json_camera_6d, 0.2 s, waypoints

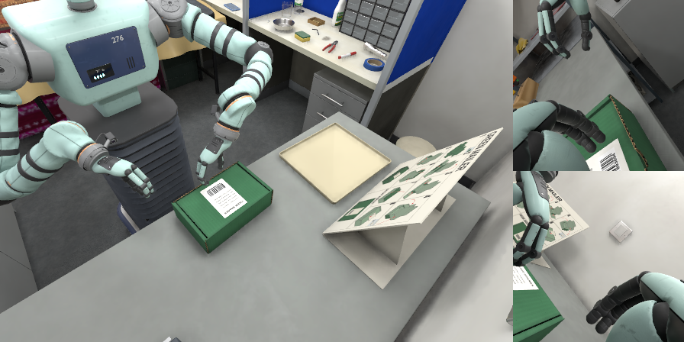R -265 48 622, 44 75 49, 77 -4 -63, 23, tips 13 22 105, 18 57 105, 3 58 105. L -121 6 720, -3 67 74, 59 -58 55, 50, tips 12 -8 105, 18 -71 105, 3 -71 105. Base. Camera 1484, 3 -66 -75
{"right": {"position": [-0.265, 0.048, 0.622], "rotation": [0.455, -0.663, 0.594, 0.772, -0.038, -0.634], "gripper": 0.023, "thumb": [0.013, 0.022, 0.105], "index": [0.018, 0.057, 0.105], "middle": [0.003, 0.058, 0.105]}, "left": {"position": [-0.121, 0.006, 0.720], "rotation": [-0.804, -0.460, 0.377, 0.594, -0.584, 0.553], "gripper": 0.050, "thumb": [0.012, -0.008, 0.105], "index": [0.018, -0.071, 0.105], "middle": [0.003, -0.071, 0.105]}, "base": [0.000, 0.000, 0.000]}

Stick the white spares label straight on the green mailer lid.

{"right": {"position": [-0.273, 0.049, 0.615], "rotation": [0.440, -0.668, 0.600, 0.783, -0.042, -0.620], "gripper": 0.051, "thumb": [0.013, 0.006, 0.105], "index": [0.018, 0.073, 0.105], "middle": [0.003, 0.072, 0.105]}, "left": {"position": [-0.092, -0.023, 0.719], "rotation": [-0.847, -0.409, 0.340, 0.529, -0.576, 0.623], "gripper": 0.070, "thumb": [0.013, 0.002, 0.105], "index": [0.018, -0.081, 0.105], "middle": [0.003, -0.081, 0.105]}, "base": [0.000, 0.000, 0.000]}
